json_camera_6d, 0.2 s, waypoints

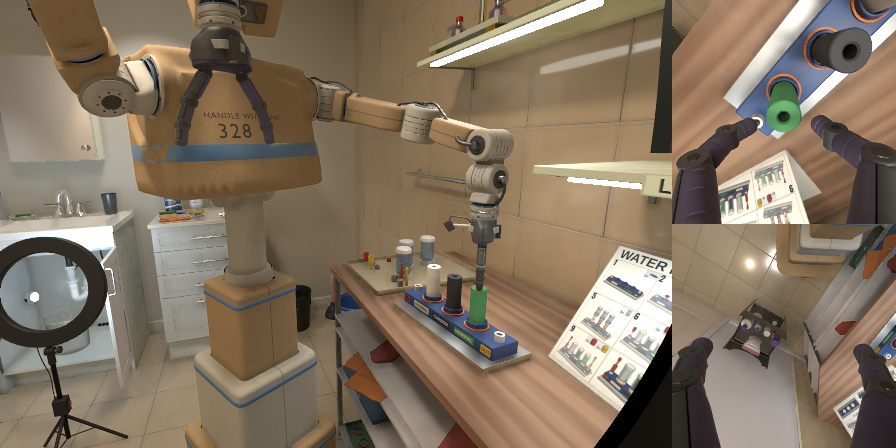R -165 -136 560, 2 98 22, 70 -17 69, 126, tips 0 -74 146, 0 74 147. L 337 129 846, 2 98 22, 39 -21 90, 49, tips 0 33 146, 0 -33 147. Base. Camera 1286, -2 -98 -22
{"right": {"position": [-0.165, -0.136, 0.560], "rotation": [-0.711, -0.140, 0.690, 0.703, -0.170, 0.690], "gripper": 0.126, "thumb": [0.000, -0.074, 0.146], "index": [0.000, 0.074, 0.147]}, "left": {"position": [0.337, 0.129, 0.846], "rotation": [-0.921, -0.064, 0.383, 0.388, -0.210, 0.898], "gripper": 0.049, "thumb": [0.000, 0.033, 0.146], "index": [0.000, -0.033, 0.147]}, "base": [0.000, 0.000, 0.000]}

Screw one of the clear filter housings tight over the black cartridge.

{"right": {"position": [-0.165, -0.136, 0.560], "rotation": [-0.711, -0.140, 0.689, 0.703, -0.170, 0.691], "gripper": 0.126, "thumb": [0.000, -0.074, 0.146], "index": [0.000, 0.074, 0.147]}, "left": {"position": [0.337, 0.130, 0.846], "rotation": [-0.922, -0.064, 0.383, 0.387, -0.211, 0.898], "gripper": 0.049, "thumb": [0.000, 0.032, 0.145], "index": [0.000, -0.033, 0.146]}, "base": [0.000, 0.000, 0.000]}
